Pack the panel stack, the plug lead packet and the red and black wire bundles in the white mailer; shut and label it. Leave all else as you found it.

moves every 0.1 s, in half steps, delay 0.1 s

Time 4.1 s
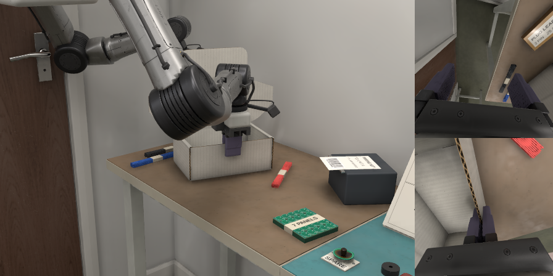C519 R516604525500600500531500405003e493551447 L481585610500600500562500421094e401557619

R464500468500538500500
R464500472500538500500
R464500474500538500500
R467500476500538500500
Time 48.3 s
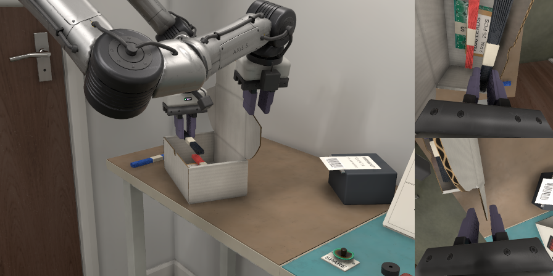C519 R527566490491597525595500532022e472534424 L490594526500600500405500468016e480546607

L500566500
L500552500
L500536500498500500510
L500518500500500498509
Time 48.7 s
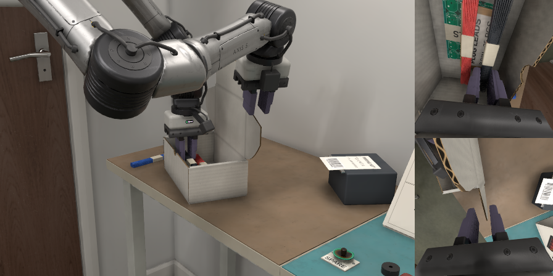C519 R527566490491597525595500532022e472534424 L490607526499600500406499467016e477549606

hold
L500500500500500500500
L500500500
hold
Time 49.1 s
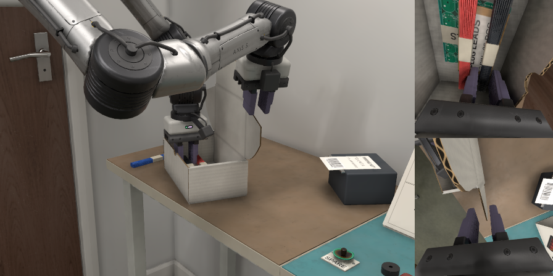C519 R527566490491597525595500532022e472534424 L490609526500600500405500467025e476550606

hold
hold
L500474500
L500444500500500500497
L502416502
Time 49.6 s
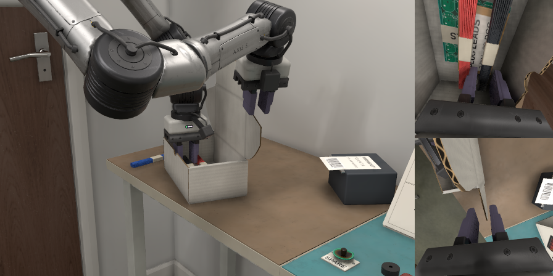C519 R527566490491597525595500532022e472534424 L490608526499600500406500467025e477550606

L500406508
L498404530498500500500
L497410554494500498500e512462563
L499422576492498496500
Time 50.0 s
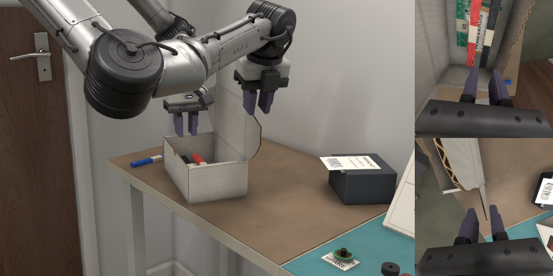C519 R527566490491597525595500532022e472534424 L490589529500600499405500467022e480545610

L501430586492500496500
L509436588490500497500
L523442587488500497500
L541452586486500497500
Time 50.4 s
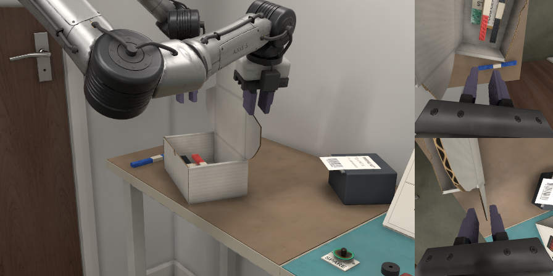C519 R527566490491597525595500532022e472534424 L490574545503600492406500467022e479535629

L551466579484500495500
L549490555486500495500
L540514534492500496500
L523516513496500498500
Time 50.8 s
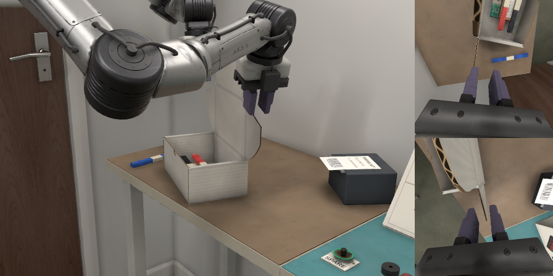C519 R527566490491596525595500532022e472534424 L500567561506598482406500467022e472523647

hold
hold
L500502500
R500502500 L500504498
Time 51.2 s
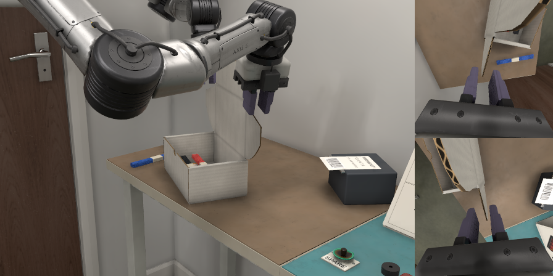C519 R527566490491597525595500532022e472534424 L502569562507598480406500467022e471522648

R500514504 L502514496
R500526508500498498500 L502526494
R499536510 L502536494
R497538510500500500478 L502538492
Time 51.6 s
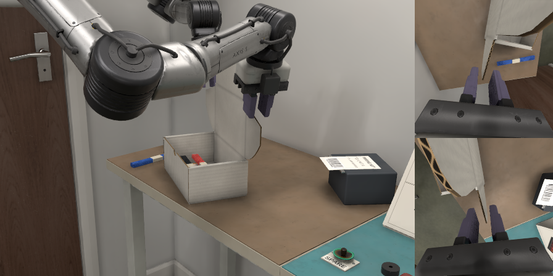C519 R527569491492597525594500533022e472535424 L503572561507598480406500467022e471524647

R497536510 L502536492
R496528508 L502530494
R498518504 L502518498
hold
